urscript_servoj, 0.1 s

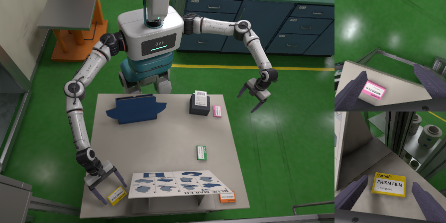R joints 81 54 -101 48 122 -38 -37, 689 -487 839, 61 18 -77, 27 -96 0, 105. L joints 110 43 -123 60 -68 82 -74, 575 397 936, 0 0 -100, 100 8 0, 111. Torso joints 333. Base. Camera 880 -405 1885, -41 30 -86, 45 89 9
servoj([1.4171, 0.9364, -1.7647, 0.8317, 2.1359, -0.6635, -0.6409]) # right
rq_move(45) # right
servoj([1.9232, 0.7437, -2.1385, 1.0486, -1.1853, 1.4304, -1.2843]) # left
rq_move(33) # left
set_torso([0.333])
set_base([0.000, 0.000, 0.0000])

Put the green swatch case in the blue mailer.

servoj([1.3784, 0.8997, -1.7465, 0.7726, 2.1638, -0.6553, -0.6808]) # right
servoj([1.9221, 0.7429, -2.1382, 1.0469, -1.1846, 1.4306, -1.2851]) # left
set_base([0.000, 0.000, 0.0001])
